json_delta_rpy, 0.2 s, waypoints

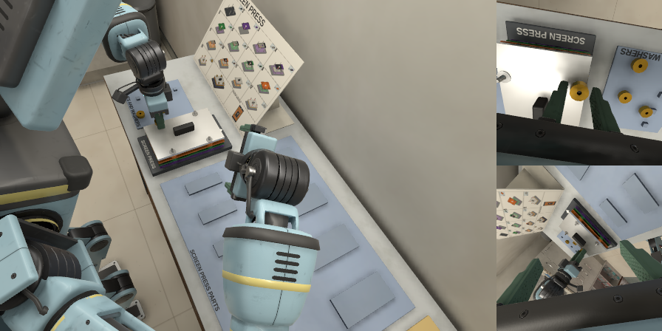R 459 -224 1102, 20 66 -73, -60 -50 -62, 110. L 420 95 926, 1 0 -100, 22 98 0, 32. Base. Camera 219 -501 1631, 39 39 -83, 81 -58 10

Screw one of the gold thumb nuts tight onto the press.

{"right": {"position": {"x": -0.5, "y": -0.7, "z": -1.3}, "rotation": {"roll": -0.2, "pitch": 0.5, "yaw": 0.0}}, "left": {"position": {"x": -0.9, "y": -0.2, "z": -2.0}, "rotation": {"roll": 0.0, "pitch": 0.5, "yaw": 28.5}}, "base": {"forward": -0.3, "left": 0.1, "turn_left": 0.0}}
